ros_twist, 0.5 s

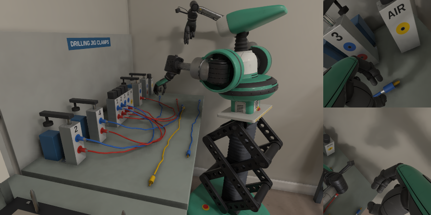R 480 -124 1278, -14 23 -96, 69 -67 -26, 25, tips 15 27 124, 24 67 125, 6 67 125, -10 40 66, -21 39 59. L 641 -17 892, 7 -5 -100, -74 -67 -2, 25, tips 14 -27 124, 24 -67 125, 6 -66 125, -10 -40 66, -21 -39 60. Base. Camera -357 1002 1310, 65 -67 -35, -72 -69 0

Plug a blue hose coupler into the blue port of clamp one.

right_twist: {linear: {x: 0.000, y: 0.000, z: 0.000}, angular: {x: 0.00, y: 0.00, z: 0.00}}
right_gripper: {position: 0.025}
right_thumb: {thumb_x: 0.000, thumb_y: 0.000, thumb_z: 0.000}
right_index: {index_x: 0.000, index_y: 0.000, index_z: 0.000}
right_middle: {middle_x: 0.000, middle_y: 0.000, middle_z: 0.000}
right_ring: {ring_x: 0.000, ring_y: 0.000, ring_z: 0.000}
right_little: {little_x: 0.000, little_y: 0.000, little_z: 0.000}
left_twist: {linear: {x: 0.005, y: -0.004, z: -0.049}, angular: {x: -0.01, y: 0.00, z: 0.01}}
left_gripper: {position: 0.025}
left_thumb: {thumb_x: 0.000, thumb_y: 0.000, thumb_z: 0.000}
left_index: {index_x: 0.000, index_y: 0.000, index_z: 0.000}
left_middle: {middle_x: 0.000, middle_y: 0.000, middle_z: 0.000}
left_ring: {ring_x: 0.000, ring_y: 0.000, ring_z: 0.000}
left_little: {little_x: 0.000, little_y: 0.000, little_z: 0.000}
cmd_vel: {linear: {x: 0.000, y: 0.000}, angular: {z: 0.000}}
